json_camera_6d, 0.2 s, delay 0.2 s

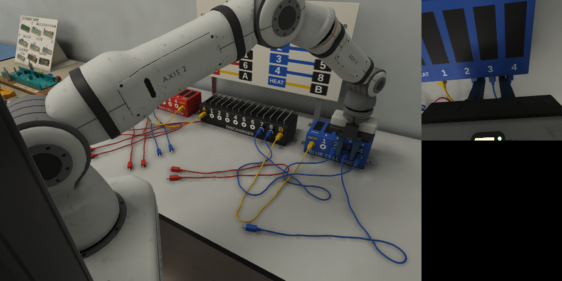R 392 37 819, 4 83 56, 83 28 -48, 26. Base. Camera 1316, -4 -83 -56
{"arm": {"position": [0.392, 0.037, 0.819], "rotation": [0.551, -0.483, 0.681, 0.834, 0.278, -0.478], "gripper": 0.026}, "base": [0.000, 0.000, 0.000]}

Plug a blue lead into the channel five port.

{"arm": {"position": [0.359, 0.022, 0.776], "rotation": [0.473, -0.501, 0.725, 0.880, 0.235, -0.412], "gripper": 0.026}, "base": [0.000, 0.000, 0.000]}
